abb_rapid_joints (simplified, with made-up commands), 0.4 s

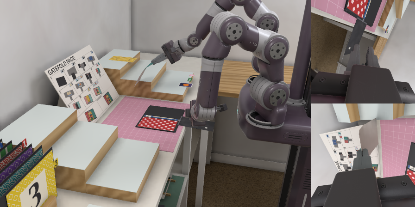R joints 3 4 30 112 -2 -22 91, 556 -207 213, 83 -2 -55, -55 1 -83, 0. L joints 27 9 46 122 -101 -60 94, 321 109 108, 26 -82 -52, 16 -49 86, 17. Torso joints 701. Base. Camera 189 1340 713, 21 -89 -41, -97 -23 2
T_ROB_R: MoveAbsJ [2.5,3.9,30.5,111.6,-2.3,-22.4,91.4], v10, fine, tool0;
T_ROB_R: g_MoveTo 0.2;
T_ROB_L: MoveAbsJ [26.8,9.2,45.7,121.6,-101.3,-59.6,94.0], v10, fine, tool0;
T_ROB_L: g_MoveTo 17.2;
Set_torso [700.5];
Set_base [0.0,0.0,0.0];

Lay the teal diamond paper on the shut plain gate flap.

T_ROB_R: MoveAbsJ [-6.7,11.8,20.9,101.6,-0.3,14.8,90.6], v300, fine, tool0;
T_ROB_R: g_MoveTo 0.0;
T_ROB_L: MoveAbsJ [26.9,9.2,45.7,121.6,-101.3,-59.7,94.0], v10, fine, tool0;
Set_base [0.0,0.1,0.0];
